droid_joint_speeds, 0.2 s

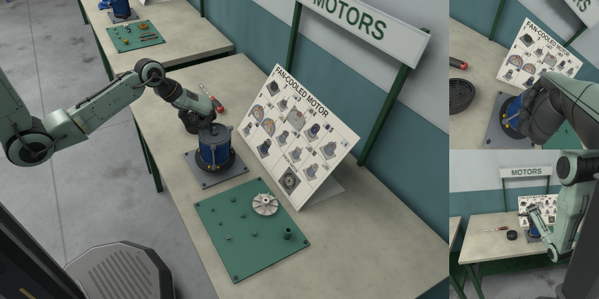R joints 4 -5 111 -19 -74 32, 530 -79 142, 0 0 -100, 82 -58 0, 0, tips 21 42 129, 24 67 131, 8 54 77, -14 52 68. Torso joints 840. Base. Camera 77 -704 835, 46 51 -72, 74 -67 0

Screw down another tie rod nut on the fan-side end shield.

[0.37, -0.06, 0.05, 0.82, 0.32, -1.36, 0.98, 0.000, -0.010, 0.000, 0.000, 0.009, 0.001, 0.000, 0.000, 0.000, 0.000, 0.000, 0.000, 0.000, 0.000, 0.000, 0.00]
